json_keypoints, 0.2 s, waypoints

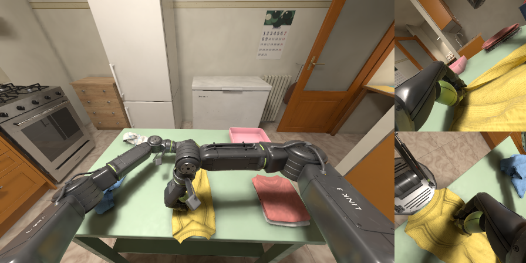R 333 47 831, 10 -39 -92, -22 89 -40, 0, tips 14 40 125, 22 52 126, 2 48 125, -12 47 121, -28 49 109. L 562 5 824, 5 -61 -79, -8 79 -61, 0, tips 16 -36 123, 21 -49 125, 4 -46 125, -12 -48 122, -27 -49 109. Base. Camera 111 3 1312, 81 2 -58, 2 -100 0
{"right": {"points": [320.9, 93.1, 941.1, 335.1, 37.7, 835.2, 330.7, 55.5, 827.2], "thumb": [14.4, 40.3, 124.6], "index": [21.8, 51.8, 126.1], "middle": [2.0, 47.9, 125.0], "ring": [-12.5, 46.9, 121.4], "little": [-27.8, 48.6, 109.3]}, "left": {"points": [555.5, 78.1, 919.0, 561.0, 12.5, 818.1, 562.5, -3.2, 830.4], "thumb": [15.6, -35.7, 123.0], "index": [21.3, -49.0, 125.3], "middle": [4.0, -46.1, 125.0], "ring": [-12.4, -47.5, 122.0], "little": [-27.1, -48.5, 109.2]}, "base": [0.0, 0.0, 0.000]}

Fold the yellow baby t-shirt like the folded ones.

{"right": {"points": [320.1, 92.7, 940.9, 334.5, 37.4, 834.9, 330.1, 55.2, 826.9], "thumb": [21.5, 82.2, 99.1], "index": [18.0, 25.0, 111.9], "middle": [5.3, 37.2, 119.1], "ring": [-12.5, 47.8, 121.9], "little": [-27.7, 48.6, 109.3]}, "left": {"points": [555.7, 77.8, 919.3, 561.2, 12.4, 818.4, 562.8, -3.4, 830.7], "thumb": [20.3, -72.2, 103.7], "index": [18.0, -25.2, 112.5], "middle": [5.0, -36.2, 118.5]}}
